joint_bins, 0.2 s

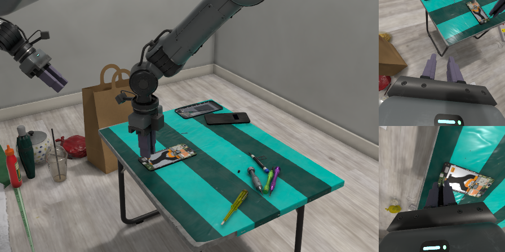R joints -25 80 -48 129 -24 -46 -149, 97 -338 51, 0 0 -100, 93 -36 0, 13. L joints 44 41 -87 113 -34 -16 -134, 319 -19 137, 3 -69 -72, -100 -4 0, 29. Torso joints 159. Base. Camera -843 -553 637, 88 10 -47, 11 -99 0

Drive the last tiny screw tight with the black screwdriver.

128 126 128 127 129 128 126 1 128 128 128 128 128 128 128 79 128 128 128 128
